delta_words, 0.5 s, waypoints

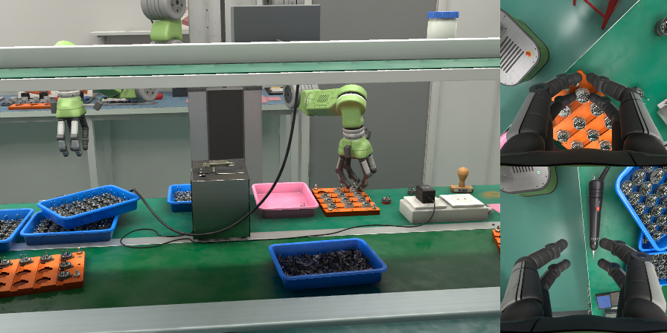R -499 369 1502, 1 100 0, 1 0 -100, 47, tips 18 -31 146, 18 31 146, -18 31 146, -18 -31 146. L 308 490 1528, 13 98 15, 77 -1 -63, 5, tips 18 11 145, 18 -10 144, -18 -19 146, -18 17 146. Base. Camera 525, 0 27 96, 100 1 0

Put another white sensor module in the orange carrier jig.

R right 0 open 1t500499500i500500500m500500500r500499500 L up 5 close 1t500500500i500499501m500508498r500492498
